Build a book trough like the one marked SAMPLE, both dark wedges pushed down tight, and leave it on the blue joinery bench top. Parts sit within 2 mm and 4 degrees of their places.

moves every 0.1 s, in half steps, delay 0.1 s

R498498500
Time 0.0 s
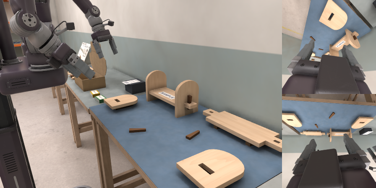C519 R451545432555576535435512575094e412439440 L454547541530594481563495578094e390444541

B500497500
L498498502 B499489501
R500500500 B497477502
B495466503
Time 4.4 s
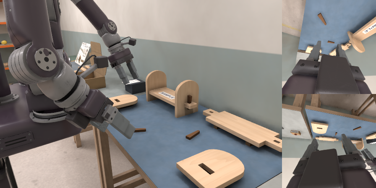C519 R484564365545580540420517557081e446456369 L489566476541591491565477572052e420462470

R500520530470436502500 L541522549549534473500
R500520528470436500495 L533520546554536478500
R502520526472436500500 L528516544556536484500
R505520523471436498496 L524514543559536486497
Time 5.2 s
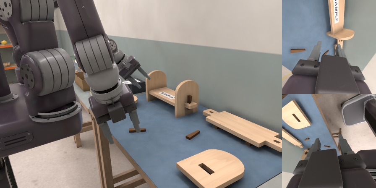C519 R487572375514594530409524466062e453456374 L501573493563573527575434500049e420478468

R528518514472436488500 L518518554565516505500
R531516516474436486500 L512518559566508511500
R537518519474438486500 L502520560566500521500
R543520520471438484500 L494524559562494528500
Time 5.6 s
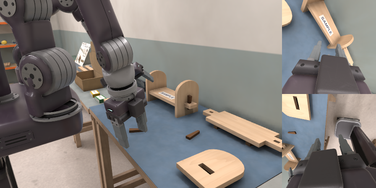C519 R493577378512598516437520425062e457458377 L505577504563559551578448464049e433482469

R554520523471438480500 L488526556558490536500
R560518526473440478500 L481526553553488543500
R567518529472442476500 L474526548545486548500
R571516532472442472500 L470526543538482553500
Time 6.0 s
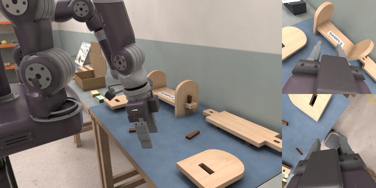C519 R507582384524597501484505401062e468462383 L502583517541547578590493457049e449493468

R574516538472442472500 L465528537530480558500
R577516542470444470500 L462526532527480561500
R581516545469444468500 L461526526519480562500
R582514549469444468500 L458526520513478563500
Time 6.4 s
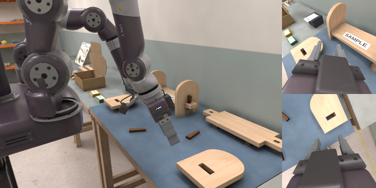C519 R524586393545589495524482405062e481468392 L495588524509542590588540473049e458503468

R582514551469446466500 L458524514505476562500
R580514553469448464500 L457522510501476563500
R581514559469448464500 L458520506495476563500
R580512564468450462500 L460520500489476562500
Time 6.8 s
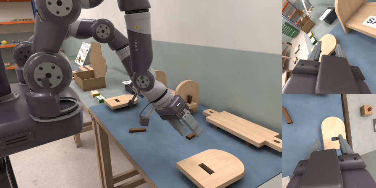C519 R539589403564577496548457424062e488476399 L487593526479537590568572486049e463511469

R578512566466450460500 L461518495484476561500
R576512568466452458500 L463518493480476557500
R577512572468454456500 L466514491479476553500
R575514576469456454500 L470512488478478547500
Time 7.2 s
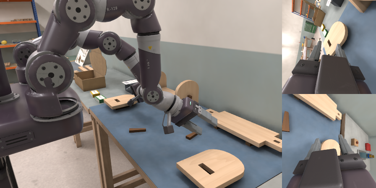C519 R556592418583556507553427457062e496490408 L480597525448532579534593485049e467523472

R572516581469458452500 L477508491483484535500
R568516581469460452500 L483506494487488524500
R559514577471464454500 L489502495494494513500
R550512570476470457500
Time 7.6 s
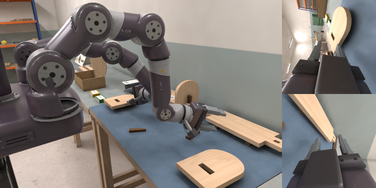C519 R571595436593529524532406489062e503509414 L476599523433526569514596476049e469533475

R538510553481476464500 L498496500500500500500
R527506537486482474500
R514502516494492485500 L498498500
hold
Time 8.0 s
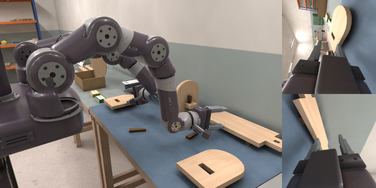C519 R578598448593511536509401505062e506526416 L476598523432526569513596476049e469533475

R501498496500500500500
hold
hold
hold
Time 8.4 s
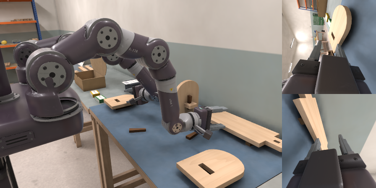C519 R579598447593511536509401505062e507526416 L476598523432526569513596476049e469534475

hold
R498496498 L496498501
L494496501
hold
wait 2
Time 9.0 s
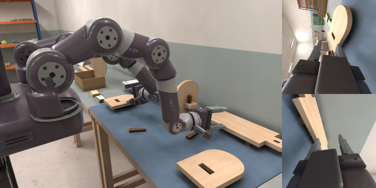C519 R579598447593511536510401505062e507526416 L476598524432526569513596476049e469533475

R498520502 L488518504
R501542508 L481538507
R512550512500498498500 L475552512500500502500
R525540517 L476552517
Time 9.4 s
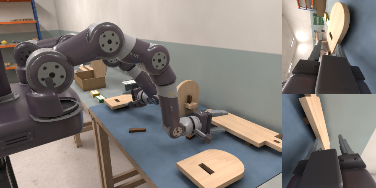C519 R580603448593510536509401505062e507531416 L473603524432526569513596476049e468536476

R541524518 L484536529
R547508522 L493516537
R543498518 L499504536
R532496514 L500502528
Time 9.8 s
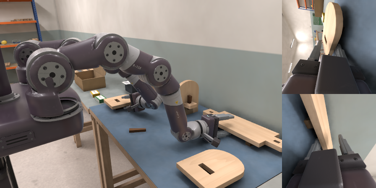C519 R589608452593510537508400505062e508540416 L471610531432525569512596476049e467543479

R517496508 L500500514
R504498501500500500468 L499498504502500500481
R500494500 L498492500504500501500
R498490500500500500460 L498486498505500503460
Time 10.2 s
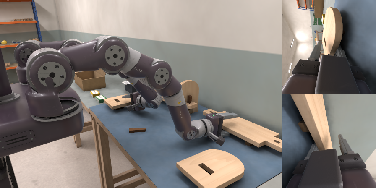C519 R592608454592510537509401505049e508543416 L471610533432525569512597477034e466545481

R498484500500500500466 L496480499505500505469
R498482500 L496482499507500507500
L496486499
hold
